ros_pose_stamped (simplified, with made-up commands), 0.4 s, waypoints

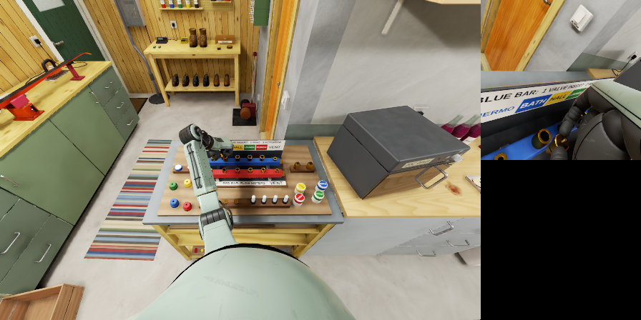R 697 170 1012, 3 -4 -100, 66 -75 6, 7, tips 22 37 128, 25 73 131, 8 54 76, -14 51 68. Base. Head 7 49. Camera 108 10 1680, 65 8 -75, 12 -99 0
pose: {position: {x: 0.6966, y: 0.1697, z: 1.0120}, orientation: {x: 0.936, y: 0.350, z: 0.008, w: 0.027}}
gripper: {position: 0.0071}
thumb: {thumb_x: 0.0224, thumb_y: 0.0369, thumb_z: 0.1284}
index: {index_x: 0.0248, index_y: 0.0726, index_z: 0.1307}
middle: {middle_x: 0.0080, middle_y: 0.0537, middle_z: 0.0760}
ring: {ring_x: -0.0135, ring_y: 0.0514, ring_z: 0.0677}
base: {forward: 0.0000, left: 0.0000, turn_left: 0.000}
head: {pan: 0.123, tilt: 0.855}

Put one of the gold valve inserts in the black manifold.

pose: {position: {x: 0.7206, y: 0.1638, z: 1.0100}, orientation: {x: 0.951, y: 0.306, z: 0.010, w: 0.028}}
gripper: {position: 0.0000}
thumb: {thumb_x: 0.0235, thumb_y: 0.0466, thumb_z: 0.1245}
index: {index_x: 0.0261, index_y: 0.0629, index_z: 0.1260}
middle: {middle_x: 0.0080, middle_y: 0.0529, middle_z: 0.0766}
ring: {ring_x: -0.0135, ring_y: 0.0514, ring_z: 0.0676}
head: {pan: 0.121, tilt: 0.855}
